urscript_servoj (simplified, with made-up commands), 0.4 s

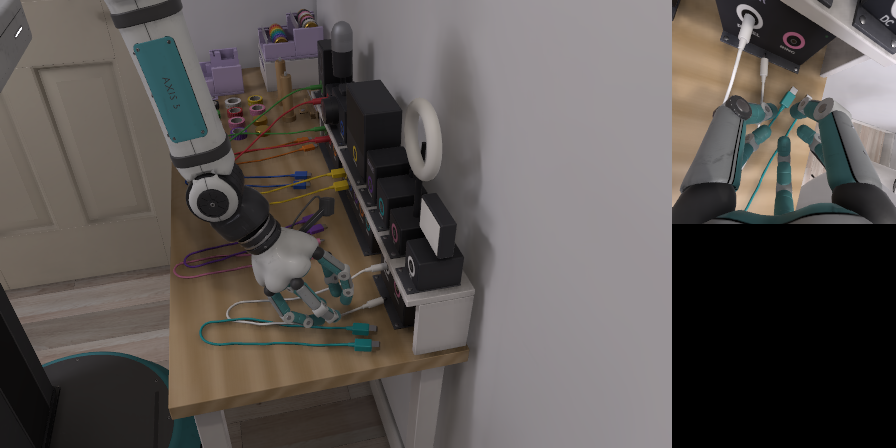R joints 32 63 105 -24 -23 116, 584 -278 60, 55 -15 -82, -50 -85 -18, 35, tips 0 -26 146, 24 -8 146, 15 20 146, -15 21 146, -24 -8 146. Torso joints 820. Base. Camera 469 -896 682, 16 78 -60, 97 -22 -2
servoj([0.5562, 1.0936, 1.8379, -0.4132, -0.4090, 2.0313])
rq_move(198)
set_thumb([0.000, -0.026, 0.146])
set_index([0.024, -0.008, 0.146])
set_middle([0.015, 0.020, 0.146])
set_ring([-0.015, 0.021, 0.146])
set_little([-0.024, -0.008, 0.146])
set_torso([0.820])
set_base([0.000, 0.000, 0.0000])

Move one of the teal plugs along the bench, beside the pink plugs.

servoj([0.5172, 1.1363, 1.6568, -0.6049, -0.1658, 2.3175])
rq_move(185)
set_thumb([0.000, -0.029, 0.146])
set_index([0.028, -0.009, 0.147])
set_middle([0.017, 0.024, 0.146])
set_ring([-0.017, 0.024, 0.146])
set_little([-0.027, -0.009, 0.146])
set_base([0.000, 0.000, 0.0001])
